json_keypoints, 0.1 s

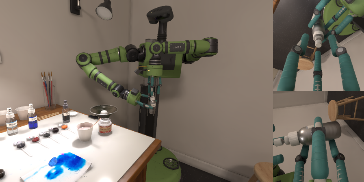R 315 -133 88, 57 78 -25, 27 -47 -84, 50. L 321 -138 169, 1 2 -100, -90 -44 -2, 45. Camera 1050 -419 353, -94 24 -23, 24 97 5
{"right": {"points": [246.2, -226.9, 117.6, 305.4, -117.0, 117.2, 324.4, -149.4, 58.6]}, "left": {"points": [319.7, -139.5, 288.8, 292.1, -151.9, 168.2, 350.0, -123.2, 169.3]}}

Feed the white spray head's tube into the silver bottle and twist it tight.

{"right": {"points": [246.0, -226.7, 117.8, 310.4, -125.5, 101.7, 319.2, -140.5, 74.6]}, "left": {"points": [319.4, -139.9, 336.8, 283.6, -156.4, 216.1, 358.0, -119.5, 217.6]}}
